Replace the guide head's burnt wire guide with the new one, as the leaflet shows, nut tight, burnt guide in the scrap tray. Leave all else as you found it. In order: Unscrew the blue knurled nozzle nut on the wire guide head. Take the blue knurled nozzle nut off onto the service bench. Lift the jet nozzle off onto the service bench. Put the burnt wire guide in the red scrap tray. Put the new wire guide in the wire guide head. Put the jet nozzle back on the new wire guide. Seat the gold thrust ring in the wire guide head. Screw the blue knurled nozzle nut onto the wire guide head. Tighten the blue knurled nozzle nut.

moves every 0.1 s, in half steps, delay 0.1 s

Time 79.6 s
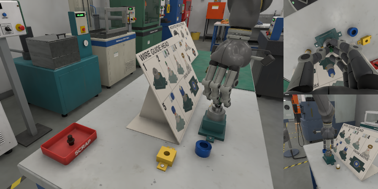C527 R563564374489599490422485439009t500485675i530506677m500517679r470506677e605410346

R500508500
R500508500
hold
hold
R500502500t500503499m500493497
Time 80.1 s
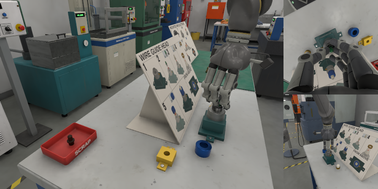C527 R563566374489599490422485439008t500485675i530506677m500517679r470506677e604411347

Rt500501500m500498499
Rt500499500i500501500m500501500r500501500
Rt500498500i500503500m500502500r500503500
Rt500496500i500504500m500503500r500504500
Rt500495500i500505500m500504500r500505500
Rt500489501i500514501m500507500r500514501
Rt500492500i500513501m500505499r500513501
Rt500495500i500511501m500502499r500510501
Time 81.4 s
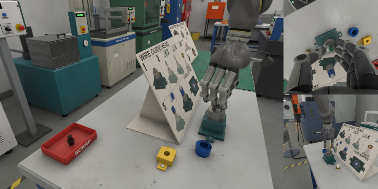C527 R563564375489599490422485439027t500474675i530524678m500524678r470523678e605411346

R512458531501484498500t500495501i500505500m500505500r500505500
R520478559504476498500r500505500
R527504582505470496500
R529530590505468496500r500502500e481530554
R530546586507466497500e477538561
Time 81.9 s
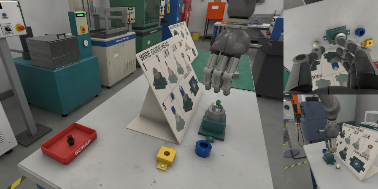C527 R568559389492599491436488424036t500470676i530529678m500529678r470528678e609410348

R526560569505466499500t500499500
R518566551504470498500
R509560531504478498500
R502546513505484499500
R501530503
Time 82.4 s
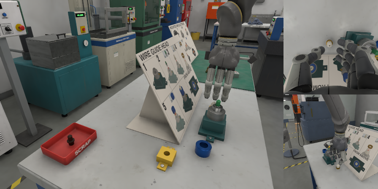C527 R573576404497600492459492409037t500469676i530529678m500529678r470529678e603421365

R501516498
R500506500500500500500
hold
hold
hold
R500512500
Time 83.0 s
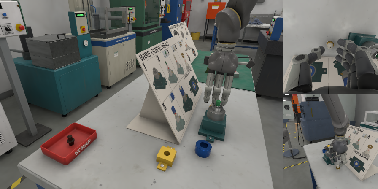C527 R573579404497600493461493408037t500469676i530529678m500529678r470529678e601424367

R500522500
R501528498
R501526498t500505500i500496500m500495500r500496500
R501520498t500513500i500488500m500488500r500488500
R500512500i500488500m500488500
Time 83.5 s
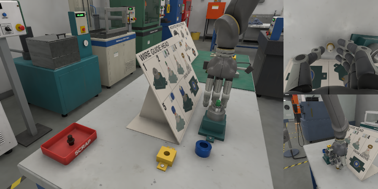C527 R574584404497600493461493408036t500470676i530528678m500528678r470528678e599427371

R500508500t500503499i500499500m500498500r500499500
R500504500t500505498i500499499m500498499r500499499
R500504500t500507497i500498499m500496498r500498499
R500502500m500495498
Rm500494498
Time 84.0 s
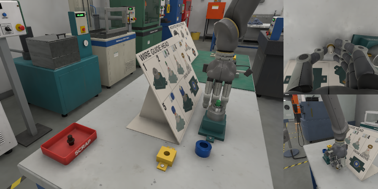C527 R574586404497600493461493408019t500479675i530519678m500521678r470520677e599429372

hold
Rm500493498r500499499
hold
R500498500i500499500r500499500
R500486500
R499470497
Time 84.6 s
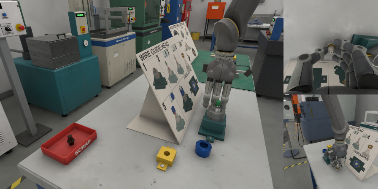C527 R574586404497600493461493408018t500480675i530517677m500521678r470517677e599429372

R498446492500498500500
R494426482
R487418467
R483418450497500501500
R476426436
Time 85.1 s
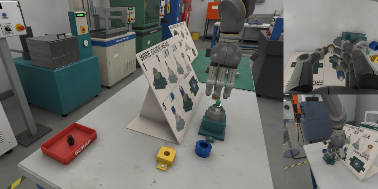C527 R572568399497600493461493408018t500480675i530516677m500521678r470516677e604418361

R473440425498498499500
R470456419498498499500
R471472421
R476490439
R485502458497498501500
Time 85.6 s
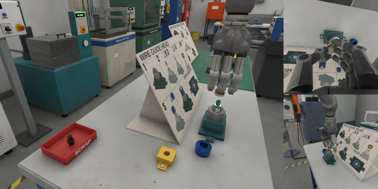C527 R564555378497600493462492408018t500480675i530516677m500521678r470516677e609408343

R492510479
R497512493
hold
hold
hold
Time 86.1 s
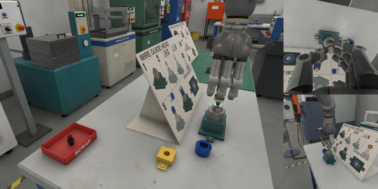C527 R563558374497600492463491408018t500480675i530516677m500521678r470516677e608408342

hold
R501502503
R501504503
R501506503
R500510500t500505499m500492498
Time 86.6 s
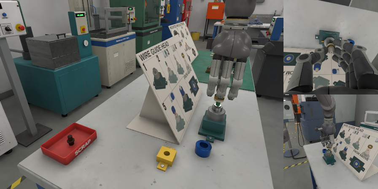C527 R563558374497600491463491408018t500480675i530516677m500521678r470516677e608408342

R500512500
R501510498
R500510500
R500510500
R500510500
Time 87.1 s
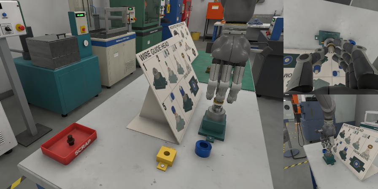C527 R563561374497600491463491408018t500480676i530516677m500521679r470516677e606410344

R500510500i500499500m500491497r500499500
R500510500
R500508500
R500504500
hold
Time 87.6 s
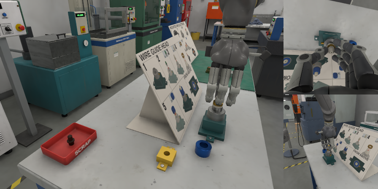C527 R563563375497600491463491408018t500480676i530515677m500521678r470516677e604411346

hold
R500504500t500503499m500495499
Rt500499500m500499500
Rt500498500i500502500m500501500r500502500
Rt500497500i500503500m500503500r500503500
Rt500496500i500505500m500504500r500505500
Rt500491500i500509500m500508499r500509500
Rt500490500i500510501m500509500r500510501
Rt500493500i500508501m500504500
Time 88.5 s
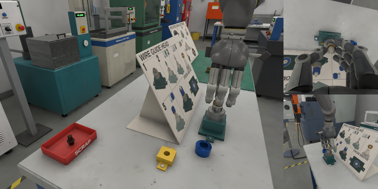C527 R563564375497600491463491408028t500475676i530521677m500526678r470521677e604411346

Rm500499500
hold
R500492500r500501500
R500480500i500501500
R497466498500498500500
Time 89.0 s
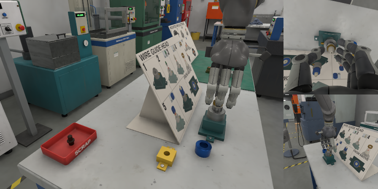C527 R563563375497600491463491408037t500469676i530528678m500529678r470528678e604411346

R490456497500494500500
R472462485503486499500t500492500i500509500m500509500r500509500
R444482466503476499500t500490500i500511500m500511500r500511500
R432506447503470499500t500491500i500509500m500509500
R437528434501466498500e452516487
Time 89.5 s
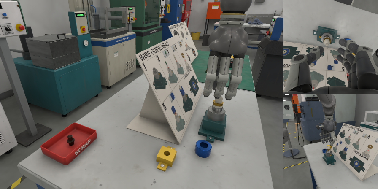C527 R556555371497600493473492404049t500463676i530535678m500535678r470535678e607408340

R454546425502466501500
R471558424502466501500
R487568433502468501500
R496572449502470501500
R500566465502474501500
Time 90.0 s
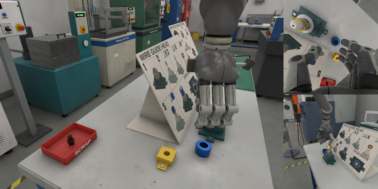C527 R545568352500600494505494400058t500459676i530539678m500539678r470539678e592414338

R502552480500480500500
R502536492500488500500
R501520498
R500510500
hold
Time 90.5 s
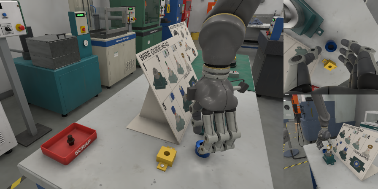C527 R545581347502600495521495402058t500459676i530539678m500539678r470539678e583421340

hold
hold
R502510501
R502520501
R502526501
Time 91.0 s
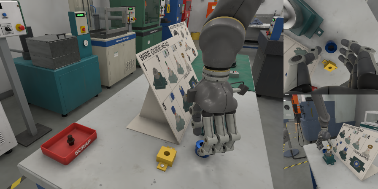C527 R545583347501600495521495402058t500459676i530539678m500539678r470539678e582422341

R500526500t500504500i500496500m500495500r500496500
R500520500t500512500i500488500m500488500r500488500
R500512500i500488500m500488500
R500506500t500508500i500493500m500494500r500494500
R500504500t500502499i500500499m500498499r500500499
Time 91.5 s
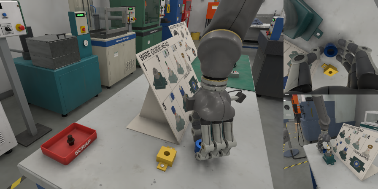C527 R545588347501600495520495402040t500467676i530529678m500530679r470529678e578426342

Rt500507498i500499499m500496498r500499499
Rt500511497i500496499m500493498r500496499
Rt500511497i500496499m500492498
Rt500512497i500495499m500490498r500495499
Ri500496499m500488497
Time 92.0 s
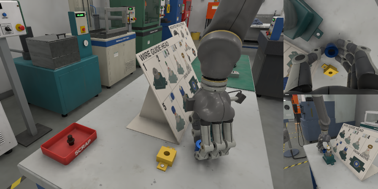C527 R545588347501600495520495402038t500470675i530525677m500532678r470526677e578426342

Rr500497500
R500498500i500498500m500486497r500498500
R500488500
R502474501
R504450505
R507430511
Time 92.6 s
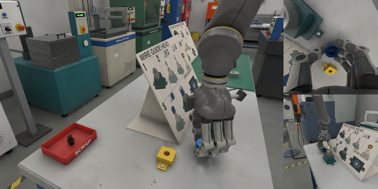C527 R545586347501600495521495402038t500471675i530522676m500533679r470522676e580424342

R513418522
R520414533498498499500
R527416544
R534424556498500499500
R539436563
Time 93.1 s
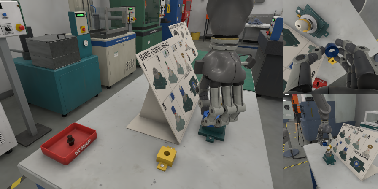C527 R550564354501600495521495402038t500472675i530522676m500533679r470522676e599411339

R544450571
R544470571498500499500
R539492566
R523514542
R508528517i500499500m500484497r500499500
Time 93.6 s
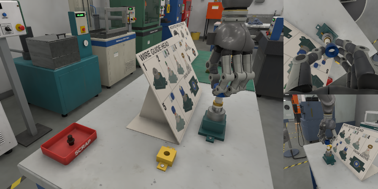C527 R561553372501600493521493403038t500472675i530522676m500533679r470522676e611407341

R501526503
R500516500
hold
hold
R500500500
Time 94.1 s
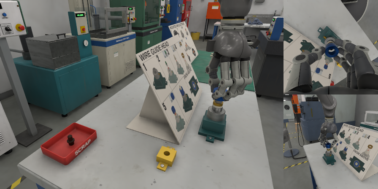C527 R562558375501600493521493403038t500472675i530521676m500533679r470521676e608409345

hold
hold
R500502500497500498500
R500504500494500499500
R501506503
R502508501
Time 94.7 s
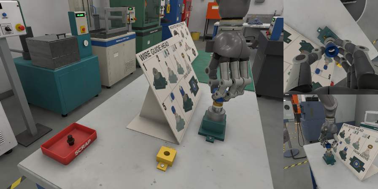C527 R562559375502600491521491403038t500472675i530521676m500533679r470521676e608410346

R501510498
R500510500
R500510500t500510498i500499500m500483496r500499500
R500508500
R500508500
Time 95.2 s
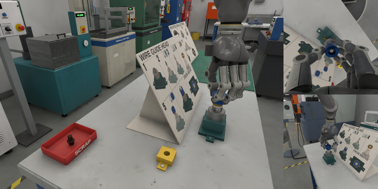C527 R562561375502600491521491403038t500471675i530520676m500532679r470521676e606411348

R500510500t500512497i500499500m500483495r500499500
R500510500
R500510500
R500508500
R500508500
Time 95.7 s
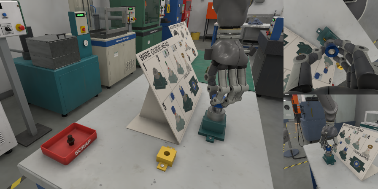C527 R562564375502600491521491403038t500472676i530519676m500532679r470520676e605412349

R500510500t500510497e488504500
R501510498
hold
Rt500509498i500501500m500484496
hold
Rm500483495
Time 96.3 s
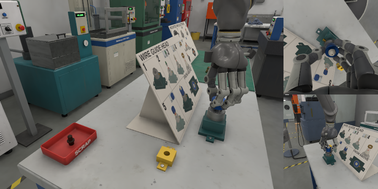C527 R562566375502600491521491403038t500472676i530520676m500533679r470520676e603413350

R500502500500502500500
R500502500511512502500
R499502497520526502500
R499502497513550501500
R500502500504574500500
R502502501503592499500
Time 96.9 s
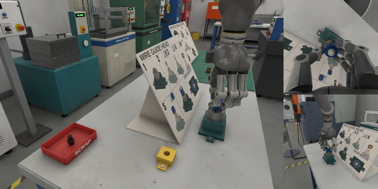C527 R563566374500600499500499400038t500471676i530520676m500532678r470520676e601411344

R502502501501604498500m500486497
R500502500500608500500
R501502498500610500500m500484497
R501502498501610498500
R501502498501610498500
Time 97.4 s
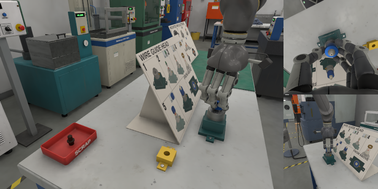C527 R563566374500600499418499443038t500471676i530520676m500532678r470520676e597411337

R499502497501610498500
R499502497501610498500e470510461
R499502497501610498500
R499502497500610500500m500486497r500501500
R499502497500610500500
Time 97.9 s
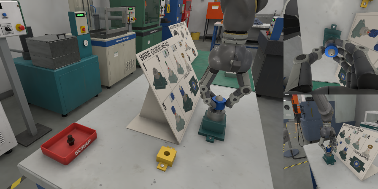C527 R563566373500600500409500542038t500471676i530520676m500532678r470520676e590413328

R498502499501610498500
R497502498501610498500m500485497
R497502498500608500500e461524456
R498502499497608501500
R497502498498610499500
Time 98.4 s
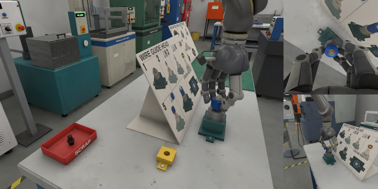C527 R563566373500600501490499600038t500471676i530520676m500532678r470521676e582417317

R496504500500610500500
R497502501500610500500
R497502501500610500500
R497504501500610500500
R497502501499610502500
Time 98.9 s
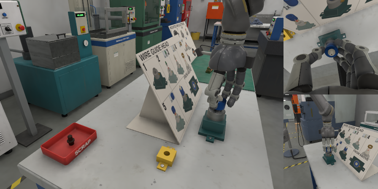C527 R562566373500600501581499558038t500471676i530520676m500532678r470521676e572426305

R499502502499608502500
R499502502499608502500
R499502502499610502500
R499504502500610500500
R499502502500610500500
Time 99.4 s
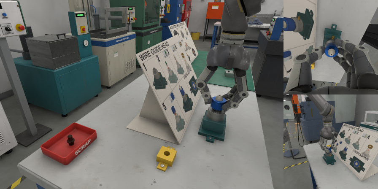C527 R562566374500600500591500459038t500471676i530520676m500532678r470521676e563440293

R500502500501610503500
R502504501501608503500
R502502501500608500500
R500502500500602500500t500508498m500489498
R500504500500564500500t500503499m500496499
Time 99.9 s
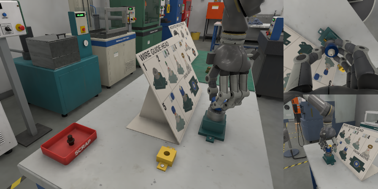C527 R563566374500600500511500401038t500471676i530520676m500532678r470521676e556457284

R500502500500524500500t500499500i500501500m500501500r500501500
R499502502500502500500t500498500i500502500m500502500r500502500
R500502500500486500500t500497500i500504500m500503500r500504500
R498500499500448500500t500495500i500505500m500504500r500505500
R498500499500410500500t500491499i500513501m500508499r500513501
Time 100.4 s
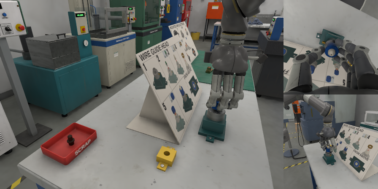C527 R562566374500600500487500401043t500469677i530522676m500535679r470523676e554461283

R498500499500394500500i500513501m500504499r500512501
R498500499500394500500i500510501m500500499r500509501
R497500498500394500500t500498500i500505501m500497500r500505501
R497498498500392500500
R498498499500392500500
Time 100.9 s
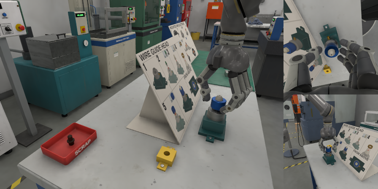C527 R562567374500600500573500432055t500460676i530536678m500539678r470536678e560446290

R499500497500394500500
R500500496500394500500
R500498496500394500500
R502498497500392500500
R501500498500392500500
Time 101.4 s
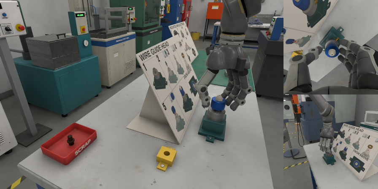C527 R562566373500600500596500528054t500460676i530537678m500537678r470537678e568431300

R503500499500394500500
R503500499500394500500
R504500498498394499500
R503498499498394499500
R502498501500392500500
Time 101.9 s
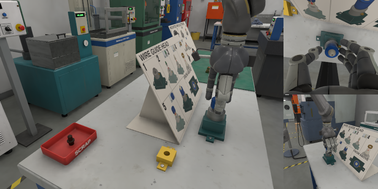C527 R562567373500600500524500597054t500460676i530537678m500537678r470537678e578420313

R503500499500392500500
R503500499500394500500
R503500502500394500500
R502500504498394499500
R501498503498394499500
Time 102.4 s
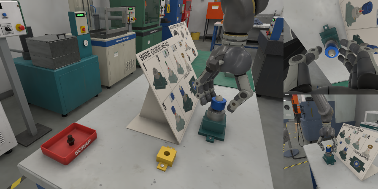C527 R563567373500600501428499570054t500460676i530537678m500537678r470537678e588414325

R501498503500394500500
R501500503500394500500e521494527
R501500503500394500500
R498500503500392500500
R498500503498392499500
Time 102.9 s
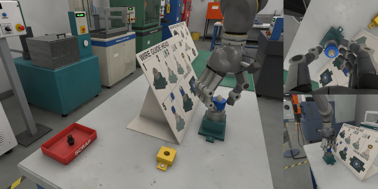C527 R563566374500600500403500474054t500460676i530537678m500537678r470537678e594412334

R499500502498394499500
R499500502500394500500
R499500502500394500500t500504500i500496500m500496500r500496500
R498500499500394500500t500512500i500488500m500488500r500488500
R497500501500400500500t500512500i500488500r500488500
